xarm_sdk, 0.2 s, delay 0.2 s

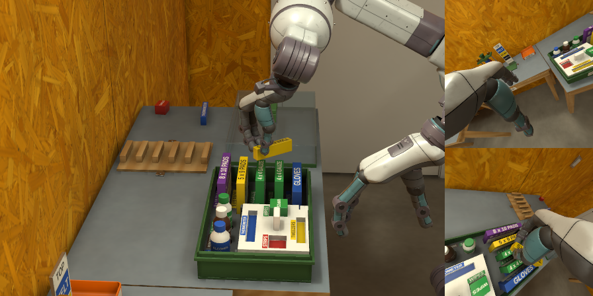R 707 22 191, -5 7 -100, 53 -84 -8, 13, tips 22 41 152, 30 75 154, 6 74 154. L 544 500 273, 0 0 -100, -100 0 0, 119, tips 21 14 152, 30 -130 154, 6 -130 154. Base. Camera 848 1505 913, -3 -90 -44, -100 5 -2
right.set_servo_cartesian([707.5, 22.1, 191.2, -175.3, 0.1, 32.3])
right.set_gripper_position(91)
right.move_thumb(21.6, 41.1, 152.4)
right.move_index(30.0, 74.8, 153.9)
right.move_middle(5.6, 73.6, 154.3)
left.set_servo_cartesian([543.7, 499.9, 272.7, 179.9, 0.0, -90.0])
left.set_gripper_position(850)
left.move_thumb(21.5, 13.6, 151.9)
left.move_index(29.9, -129.6, 153.6)
left.move_middle(5.8, -130.1, 154.5)
base.move(0.0, 0.0, 0.0)

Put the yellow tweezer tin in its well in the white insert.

right.set_servo_cartesian([685.8, 97.2, 189.6, -175.7, -0.1, 50.0])
right.set_gripper_position(0)
right.move_thumb(22.7, 56.4, 147.3)
right.move_index(29.7, 64.9, 150.4)
right.move_middle(6.1, 67.2, 151.6)
left.set_servo_cartesian([543.5, 499.8, 272.9, 180.0, 0.0, -90.1])
base.move(-0.1, -0.1, 0.0)
